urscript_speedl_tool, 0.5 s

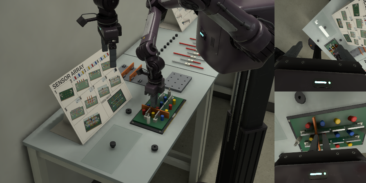R 84 1044 1434, 0 100 0, 52 0 86, 12. L -97 631 1147, 0 100 0, -30 0 95, 110. Base. Camera 1967, 0 56 83, 100 0 0

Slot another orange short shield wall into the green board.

speedl(in_tool([0.174, 0.140, -0.004, 0.00, 0.00, 0.83]), a=5) # right
rq_move(227) # right
speedl(in_tool([-0.001, 0.001, 0.000, 0.00, 0.00, 0.00]), a=5) # left
rq_move(0) # left
set_base([0.000, 0.000, 0.000])
